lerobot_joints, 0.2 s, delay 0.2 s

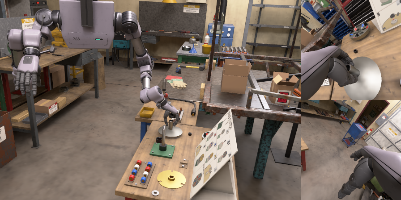R joints 24 16 127 -163 112 -169, 476 -198 399, 0 0 -100, 100 0 0, 96, tips 15 -12 123, 26 105 124, 5 106 125, -16 106 122, -40 102 103. L joints -38 21 106 -21 -75 108, 174 478 63, 0 0 -100, -2 -100 0, 28, tips 15 -25 124, 22 -68 125, 5 -68 125, -11 -40 66, -27 -37 60. Torso joints 619. Base. Camera 1601 122 778, -92 14 -36, 14 99 4
{"right_j1.pos": 23.9, "right_j2.pos": 16.4, "right_j3.pos": 127.0, "right_j4.pos": -162.7, "right_j5.pos": 112.3, "right_j6.pos": -169.4, "right_grip.pos": 100, "right_thumb_x.pos": 15.0, "right_thumb_y.pos": -12.0, "right_thumb_z.pos": 123.1, "right_index_x.pos": 25.9, "right_index_y.pos": 105.4, "right_index_z.pos": 124.4, "right_middle_x.pos": 5.0, "right_middle_y.pos": 106.3, "right_middle_z.pos": 125.3, "right_ring_x.pos": -16.1, "right_ring_y.pos": 106.2, "right_ring_z.pos": 121.7, "right_little_x.pos": -39.7, "right_little_y.pos": 102.0, "right_little_z.pos": 103.2, "left_j1.pos": -38.2, "left_j2.pos": 21.1, "left_j3.pos": 105.7, "left_j4.pos": -20.6, "left_j5.pos": -74.6, "left_j6.pos": 108.2, "left_grip.pos": 30, "left_thumb_x.pos": 14.8, "left_thumb_y.pos": -24.5, "left_thumb_z.pos": 124.3, "left_index_x.pos": 22.3, "left_index_y.pos": -67.7, "left_index_z.pos": 125.1, "left_middle_x.pos": 5.0, "left_middle_y.pos": -68.2, "left_middle_z.pos": 125.0, "left_ring_x.pos": -11.3, "left_ring_y.pos": -39.8, "left_ring_z.pos": 66.5, "left_little_x.pos": -27.0, "left_little_y.pos": -37.5, "left_little_z.pos": 59.9, "t1.pos": 619.5, "forward.pos": 0.0, "left.pos": 0.0, "turn_left.pos": 0.0}

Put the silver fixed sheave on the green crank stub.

{"right_j1.pos": 23.9, "right_j2.pos": 16.5, "right_j3.pos": 127.0, "right_j4.pos": -162.6, "right_j5.pos": 112.3, "right_j6.pos": -169.4, "right_grip.pos": 100, "right_thumb_x.pos": 15.0, "right_thumb_y.pos": -12.0, "right_thumb_z.pos": 123.1, "right_index_x.pos": 25.9, "right_index_y.pos": 105.4, "right_index_z.pos": 124.4, "right_middle_x.pos": 5.0, "right_middle_y.pos": 106.3, "right_middle_z.pos": 125.3, "right_ring_x.pos": -16.1, "right_ring_y.pos": 106.2, "right_ring_z.pos": 121.8, "right_little_x.pos": -39.7, "right_little_y.pos": 102.0, "right_little_z.pos": 103.2, "left_j1.pos": -37.7, "left_j2.pos": 20.6, "left_j3.pos": 104.5, "left_j4.pos": -21.2, "left_j5.pos": -73.7, "left_j6.pos": 108.3, "left_grip.pos": 19, "left_thumb_x.pos": 14.7, "left_thumb_y.pos": -27.7, "left_thumb_z.pos": 124.2, "left_index_x.pos": 22.2, "left_index_y.pos": -62.1, "left_index_z.pos": 125.1, "left_middle_x.pos": 5.0, "left_middle_y.pos": -60.0, "left_middle_z.pos": 125.1, "left_ring_x.pos": -11.3, "left_ring_y.pos": -39.2, "left_ring_z.pos": 66.1, "left_little_x.pos": -27.0, "left_little_y.pos": -37.5, "left_little_z.pos": 60.5, "t1.pos": 619.5, "forward.pos": 0.0, "left.pos": 0.1, "turn_left.pos": 0.0}
